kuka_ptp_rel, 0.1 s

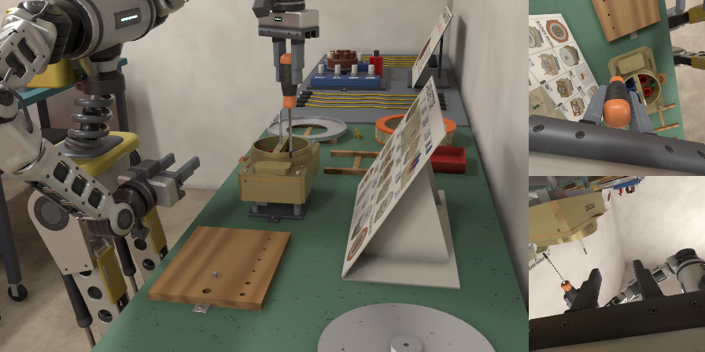R joints 62 75 -126 113 -150 -60 8, 267 -158 151, 25 96 15, -97 25 -1, 48. L joints 118 -9 -113 59 -52 83 117, 467 -85 305, 0 0 -100, -84 55 0, 31. Torso joints 472. Base. Camera 694 -1163 529, -24 90 -36, 97 24 -4

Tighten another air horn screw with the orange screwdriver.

L: PTP_REL {A1 -0.34, A2 -0.70, A3 -1.05, A4 -1.37, A5 0.52, A6 -0.10, A7 5.05}
L: GRIP(14.0)
